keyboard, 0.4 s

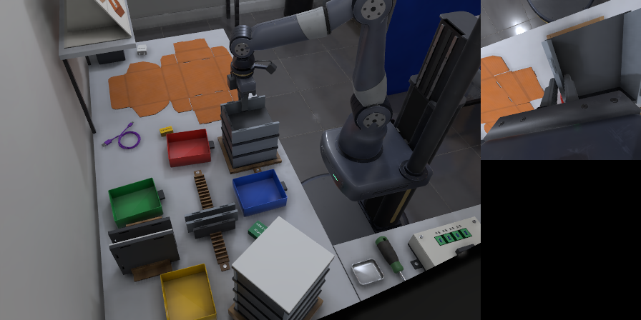R 4 816 943, 1 100 0, 29 0 -96, 16. Base. Camera 969, 0 76 66, 100 1 0

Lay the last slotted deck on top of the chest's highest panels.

> a1 r33 s2 j1 z10
